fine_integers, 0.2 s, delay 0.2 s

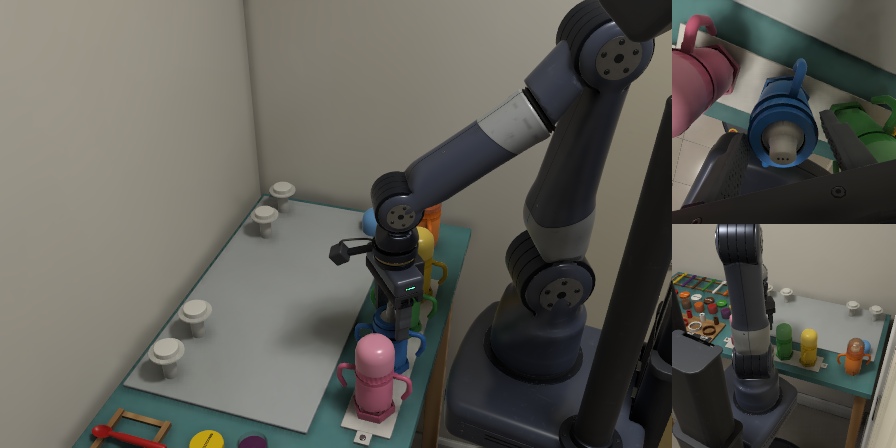R 272 122 112, 0 0 -100, 73 -68 0, 65. Base. Camera -20 899 883, 37 -73 -58, -90 -44 -1
27159,12185,11197,28775,12553,42,6530,0,0,0

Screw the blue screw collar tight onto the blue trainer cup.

27250,12300,11242,23266,21073,37,6530,-3,20,2
